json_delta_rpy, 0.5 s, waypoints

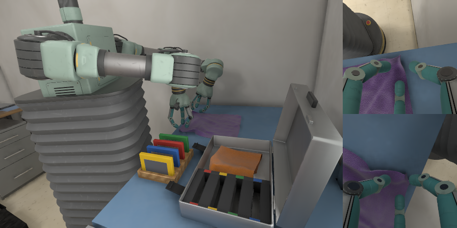R 347 133 839, 0 0 -100, -84 54 1, 35, tips 0 -26 147, 22 13 147, -22 13 147. L 416 341 838, -43 14 -89, -2 99 16, 35, tips 0 26 146, 21 -13 146, -22 -13 146. Base. Camera 440 -687 1204, -15 92 -35, 99 12 -11

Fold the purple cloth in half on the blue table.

{"right": {"position": {"x": 104.8, "y": -47.4, "z": 17.4}, "rotation": {"roll": 0.1, "pitch": -0.1, "yaw": -15.1}, "thumb": {"thumb_x": 0.0, "thumb_y": -0.2, "thumb_z": 0.0}, "index": {"index_x": 0.4, "index_y": 0.1, "index_z": 0.0}, "middle": {"middle_x": -0.4, "middle_y": 0.1, "middle_z": 0.0}}, "left": {"position": {"x": 105.4, "y": -34.0, "z": 18.3}, "rotation": {"roll": -11.5, "pitch": -12.1, "yaw": -29.8}, "grip": 0.26, "thumb": {"thumb_x": 0.0, "thumb_y": 0.0, "thumb_z": -0.4}, "index": {"index_x": 0.5, "index_y": -0.4, "index_z": 0.0}, "middle": {"middle_x": -0.5, "middle_y": -0.4, "middle_z": 0.0}}, "base": {"forward": 0.0, "left": 0.1, "turn_left": 0.0}}
